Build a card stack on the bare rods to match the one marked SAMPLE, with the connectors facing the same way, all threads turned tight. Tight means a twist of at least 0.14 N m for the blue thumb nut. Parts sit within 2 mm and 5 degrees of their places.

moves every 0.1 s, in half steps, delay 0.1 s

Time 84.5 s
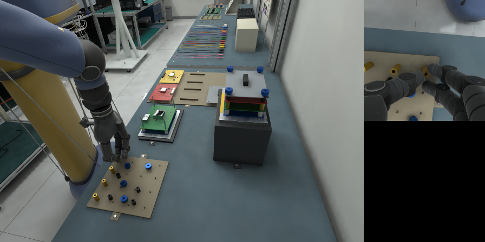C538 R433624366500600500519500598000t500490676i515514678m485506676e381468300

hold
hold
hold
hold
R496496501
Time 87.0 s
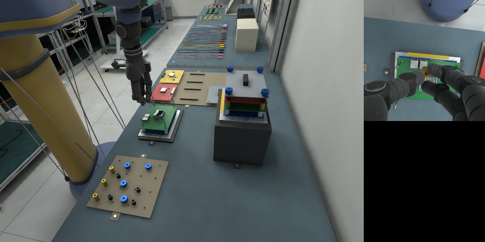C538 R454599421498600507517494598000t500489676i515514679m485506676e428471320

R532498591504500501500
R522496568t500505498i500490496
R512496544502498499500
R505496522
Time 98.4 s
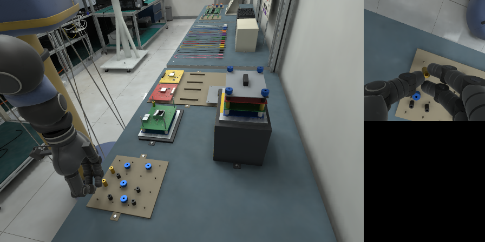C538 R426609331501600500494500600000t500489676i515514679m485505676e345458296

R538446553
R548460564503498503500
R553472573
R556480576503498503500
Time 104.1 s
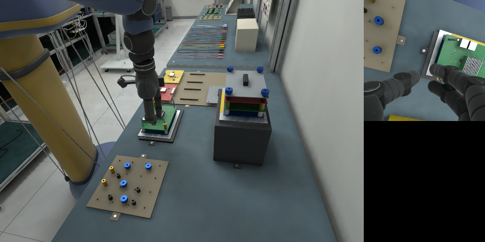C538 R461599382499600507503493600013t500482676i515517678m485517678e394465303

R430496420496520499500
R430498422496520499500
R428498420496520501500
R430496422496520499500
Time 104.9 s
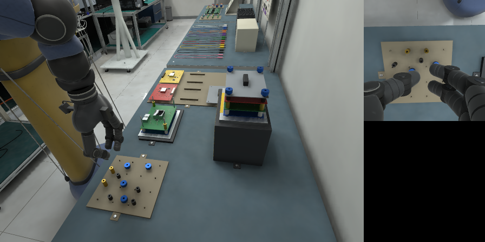C538 R432602347501600502532498595013t500482676i515517678m485517678e353459296

R477564474
R486556490497502499500
R493540498
R496520501
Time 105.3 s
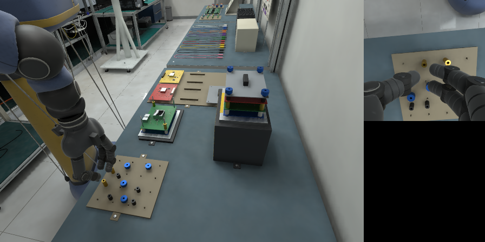C538 R428615341500600500536500593013t500482676i515517678m485517678e356460296

hold
hold
hold
R499506503
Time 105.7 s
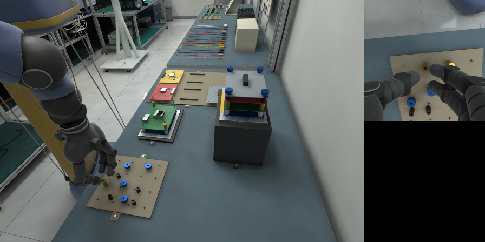C538 R427617341501600500536500593013t500482676i515517678m485517678e357460296

R499514503
R499522503
R499526503
R499522503
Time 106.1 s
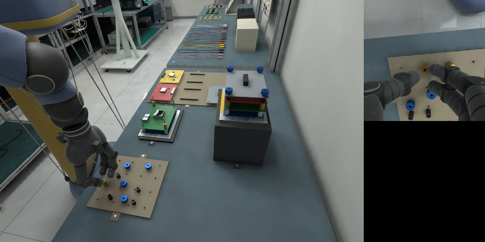C538 R428621341500600500536500593013t500482676i515517678m485517678e361461296

R496516501
hold
R497500503
R499498503
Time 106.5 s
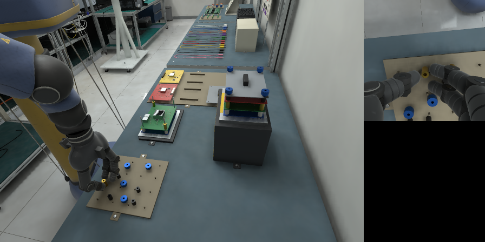C538 R428624341501600500536500593013t500482676i515517678m485517678e362462297

Rt500505500i500496500m500495500
hold
Rt500505500i500495500m500495500
Rt500505500i500495500m500495500
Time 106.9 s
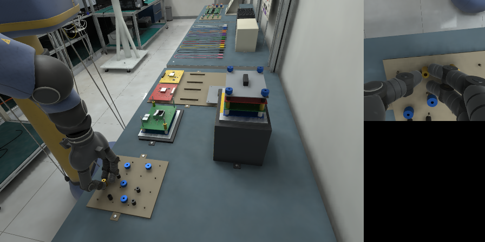C538 R428625341501600500536500593005t500486677i515514678m485513678e362462297

Rt500499500i500501500m500495500
Rt500499500i500501500m500495500
Rt500503498i500497498m500499499
Rt500507497i500494498m500499498
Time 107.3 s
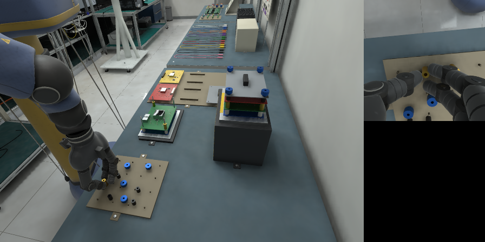C538 R428624341501600500536500593002t500486677i515514678m485508678e362462297

Rt500509497i500492498m500497498
Ri500492498
Ri500492497m500498499
Ri500491497
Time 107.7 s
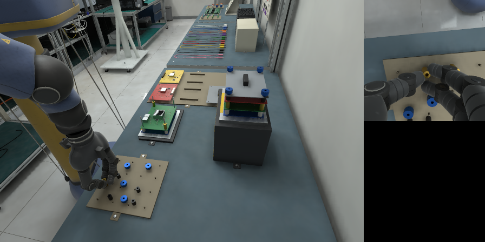C538 R428624341501600500536500593000t500489676i515514679m485505676e362462297

hold
hold
R498478501
R499458503
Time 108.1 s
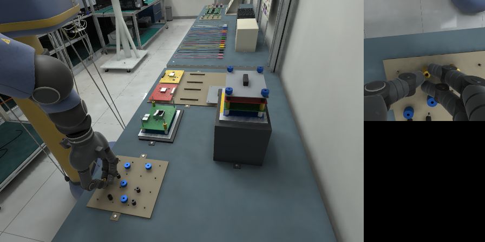C538 R428623341501600500536500593000t500489676i515514679m485505676e361461296

R499436504
R503424510
R516422529
R528432548501500502500
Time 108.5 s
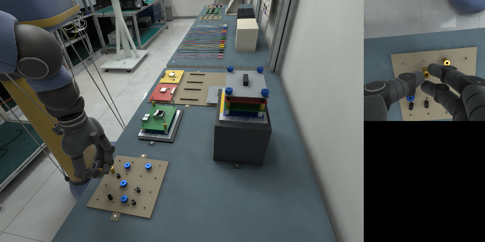C538 R429608344501600500536499593000t500489676i515514679m485505676e354458296

R540448565503500501500
R548464577503500501500
R553476586
R554486590503498501500
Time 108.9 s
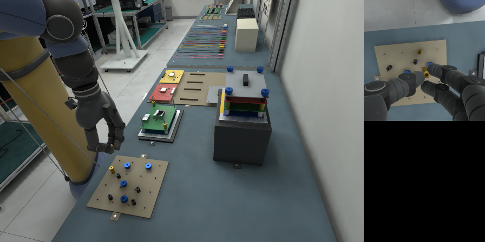C538 R439600360501600502536498593000t500489676i515514679m485505676e366461297

R554492594
R554494596503498501500t500505498i500490496e612512520
R554496594503498501500e611506525
R559498599504500501500e616508534
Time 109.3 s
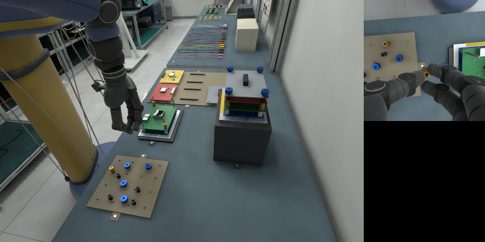C538 R451599379500600504534497594000t500489676i515514679m485505676e390465302

R557500597504500501500e607514537
R556496593e598510537
R553496592502498499500e598512544
R554496594504498501500e596512551
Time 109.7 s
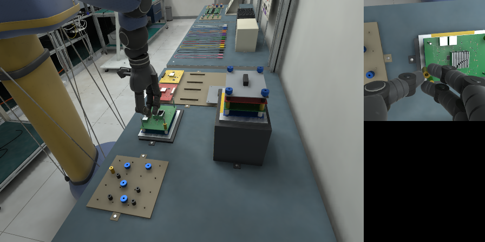C538 R464599400499600506534495594000t500489676i515514679m485505676e414467311

R554496594
R555498592504500499500
R553498592504498499500
R552496588
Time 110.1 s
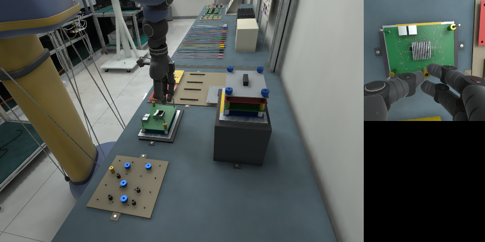C538 R476599421499600508533493594000t500489676i515514678m485505676e435470324

R539496567e559502546
R525496544502500499500
R509496522
R499498509
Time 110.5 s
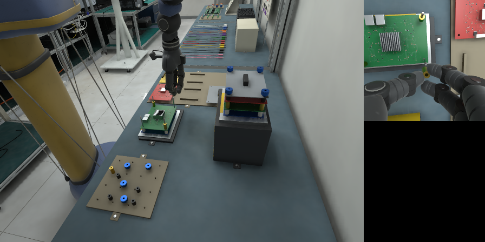C538 R482599431498600509533492594000t500489676i515514678m485505676e444471332

hold
hold
hold
R496500501501500497500
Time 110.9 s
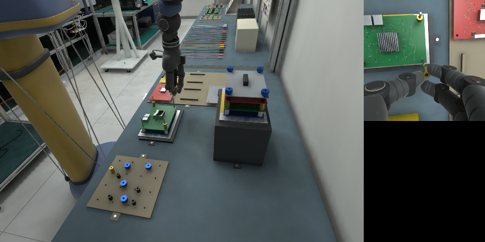C538 R482599431499600509533492594000t500489676i515514678m485505676e444471332

R492502502501500496500
R488502502501500496500
R490502501501500496500
R492504502
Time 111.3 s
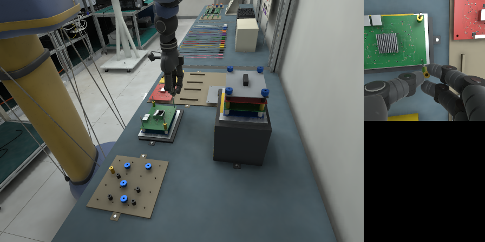C538 R481600431502599510532490594000t500489676i515514678m485505676e442472331

R495506504499500498500
R497508503
R498508501
R498506501
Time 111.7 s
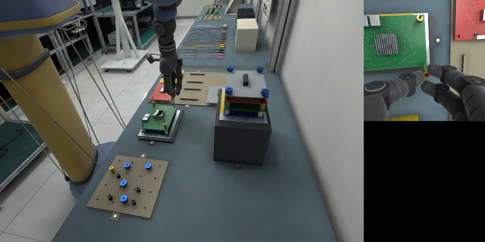C538 R481603431502599510532490594000t500489676i515514678m485505676e442473331

R496504501
hold
hold
hold
R499512503
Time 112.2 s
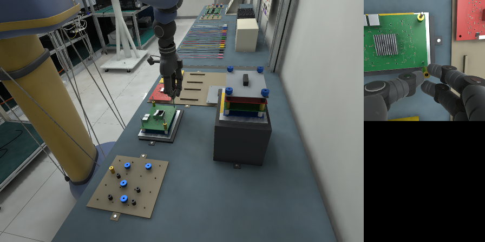C538 R480603431502599510532490594000t500489676i515514678m485505676e442474331

R499526503
R496538501
R498542501
R498536501
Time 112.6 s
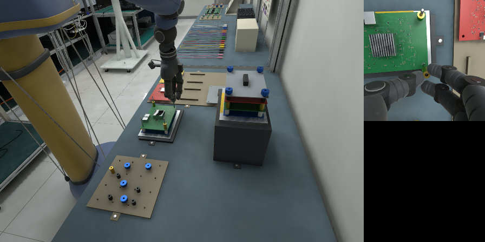C538 R480610431502599510532490594000t500489676i515514678m485505676e443478333

R499524503t500503499i500492497
R496512501t500501500i500497499
Rt500499500i500501500m500501500
Rt500498500i500502500m500503500
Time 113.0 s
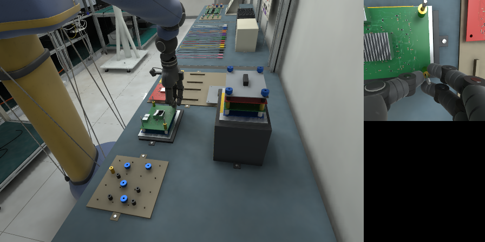C538 R480615431502599510532490594000t500489676i515514679m485505676e443480333

Rt500497500i500503500m500504501
R499498503t500496500i500504500m500505501
Rm500504500
Rt500497500i500501500m500505501
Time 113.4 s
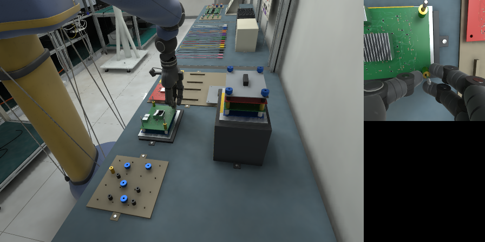C538 R480615431502599510532490594006t500485676i515518679m485509676e443480333

Rt500498500i500499499m500505501
Rt500498500m500505501
Rm500504501
hold
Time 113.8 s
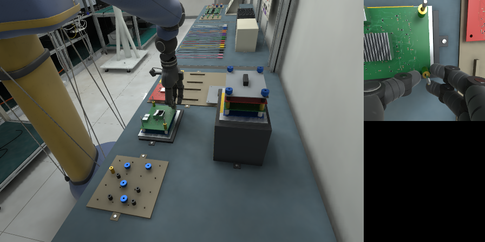C538 R480615431502599510532490594011t500482676i515518678m485515677e443480333

hold
R498480501e498484494
R498458501
R495438497500504500500
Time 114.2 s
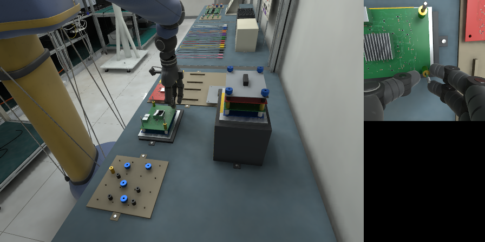C538 R480611431503599510532490594012t500482676i515517678m485516678e443477332

R486430488500510500500
R471440461498526501500
R454464435496540501500
R442482420496550501500e420480442
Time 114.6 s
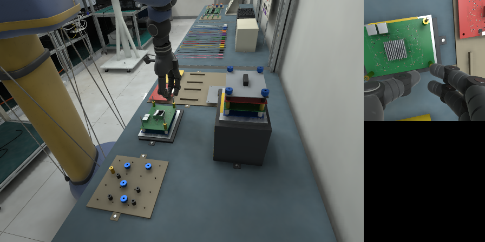C538 R475600423504600508549490587012t500482676i515517678m485516678e433472323

R437492415497554503500e411484440
R437498415497554503500e406492444
R437498415497554503500e404490449
R437498415497556503500
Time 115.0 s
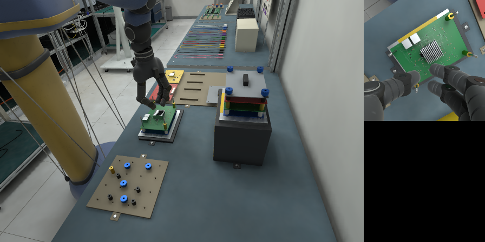C538 R462599403505600505580493560012t500482676i515517678m485516678e413469311

R439496415497556503500
R439498415497554503500
R439496417497554503500
R439498415497554505500
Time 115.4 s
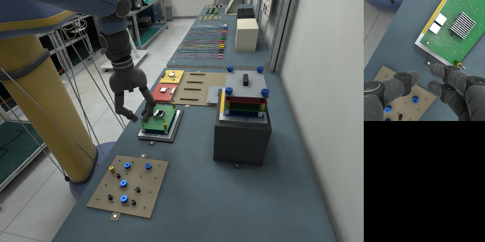C538 R448599384504600501598495522012t500482676i515517678m485516678e390466302

R439498417499554504500
R439498415499554504500
R439500417499552504500
R446514423499548503500
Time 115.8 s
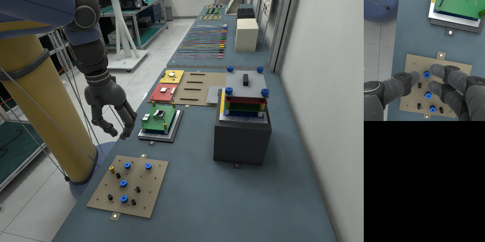C538 R436600365501600500598499481012t500482676i515517678m485516678e368461297

R450532430499544503500
R464552453499532503500
R481564473498518501500
R490558489500508500500
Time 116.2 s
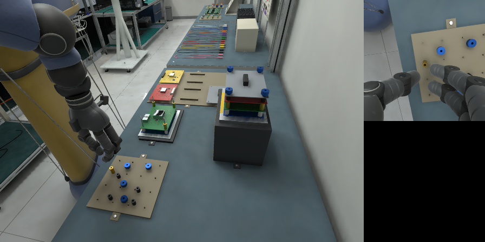C538 R428611353500600500591500458012t500482676i515517678m485516678e362460297

R495542497
R498520501
hold
hold
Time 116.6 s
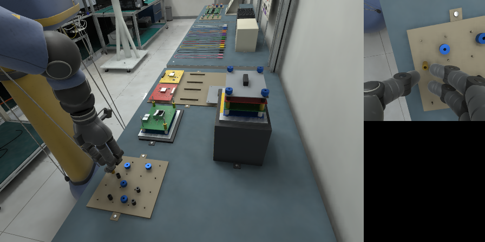C538 R428617352500600500590500457012t500482676i515517678m485516678e364461297

hold
R499504503
R501514504
R501522504
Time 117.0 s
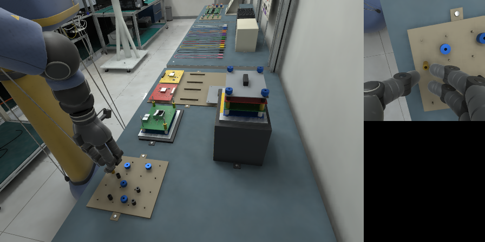C538 R428619353500600500590500457012t500482676i515517678m485516678e366462297

R501526502
R499524503
R499518503
hold
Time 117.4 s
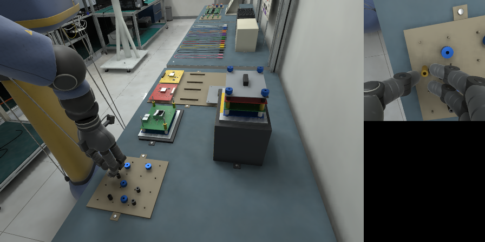C538 R428624353500600500590500457012t500482676i515517678m485516678e370464297

hold
hold
Rt500505500i500495500m500496500
hold
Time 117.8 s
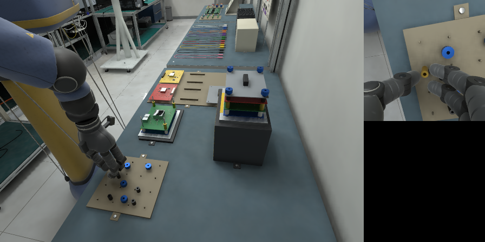C538 R428624353500600500590500457011t500483676i515517678m485516678e370464297

hold
Rt500505500i500495500m500496500
Rt500499500i500501500m500496500
Rt500499500
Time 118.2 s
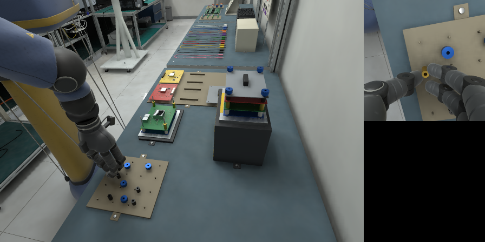C538 R428624353500600500590500457003t500486677i515514679m485511678e370464297

Ri500500499m500496500
Rt500504499i500496499m500500499
Rt500507498i500494499m500498499
Rt500510496i500492497m500497498
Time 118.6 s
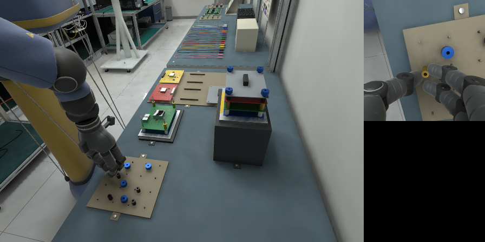C538 R428624353500600500590500457001t500487676i515514678m485509677e370464297

Rt500508497i500492497
hold
Ri500491497
Rt500505498
hold
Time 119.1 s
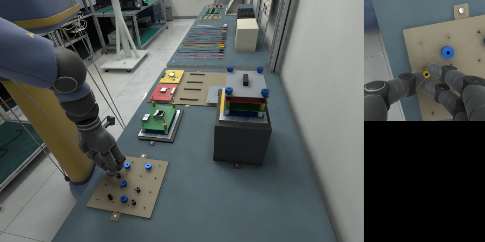C538 R428624353500600500590500457000t500489676i515514679m485506676e370464297

R499490503
R499474503
R499454503
R499434503
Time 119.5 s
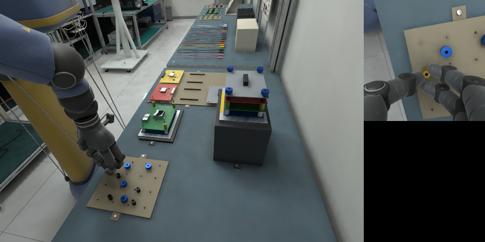C538 R428619353500600500590500457000t500489676i515514679m485506676e366462297

R502426514500496500500e460490498
R510428530499490498500
R520438548499484498500
R527450565499478498500
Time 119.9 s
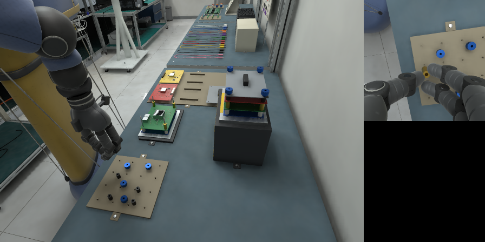C538 R430604358502600500593498463000t500489676i515514679m485506676e361460296

R534466577499474498500
R537478587501472496500
R537486589503470495500e578514513
R535492589503470495500e585510516
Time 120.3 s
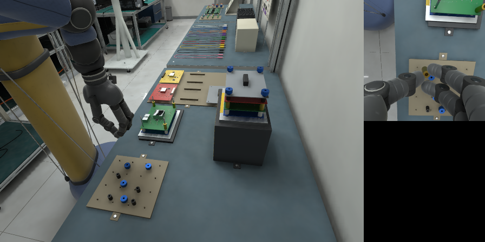C538 R438600376504600501598496483000t500489676i515514679m485506676e376464299

R538494591503468495500e586514520
R536496591503468495500e583520522
R529498577503474497500i500490496e568518522
R522498556503482497500e547506514
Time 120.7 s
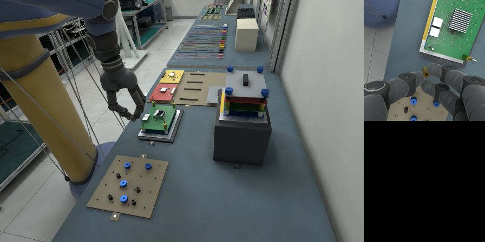C538 R447599395507600504600493505000t500489676i515514679m485506676e396467304

R510498532501490497500e523502507
hold
R497496503
hold
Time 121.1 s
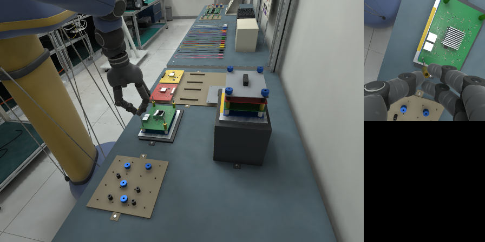C538 R448599399508600505599492510000t500489676i515514678m485506676e400468305

hold
R499498504
R498502507499500498500
R496504508499500496500
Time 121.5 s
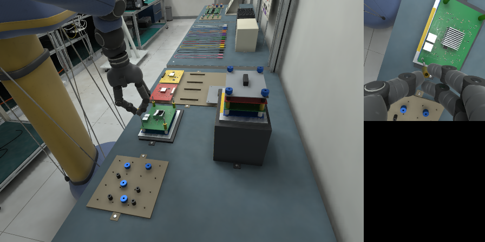C538 R448600399508600505599491510000t500489676i515514678m485506676e401468306

R496504508499500496500
R496504508499500496500
R496504506
R497506503
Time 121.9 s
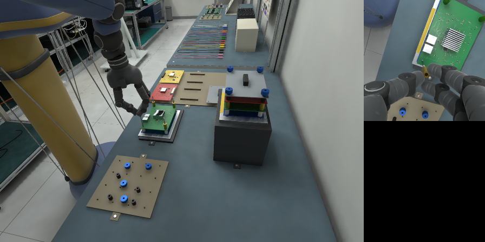C538 R448601400511599504599489510000t500489676i515514678m485506676e402469306

R499506503
R499506503
R497506503
R497504503
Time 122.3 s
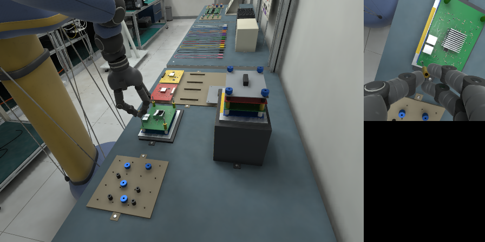C538 R448603400511599504599489510000t500489676i515514678m485506676e402470306

hold
hold
R498496501t500504499i500489496
hold
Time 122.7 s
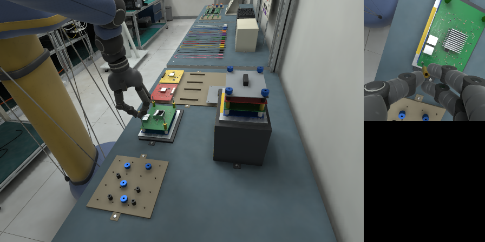C538 R448604400511599504599489510000t500489676i515513678m485506676e402470306

R499504503
R499518503
R499532503
R496542501
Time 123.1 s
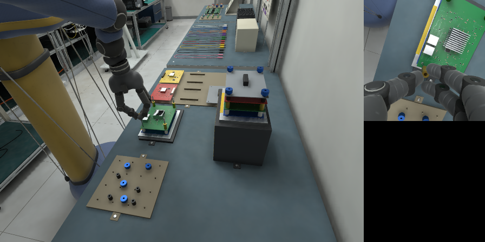C538 R448608400510599504599489510000t500488677i515512678m485506676e404472307

R496540501
R496530501
R496518501t500503499i500495498
Rt500499500i500499500
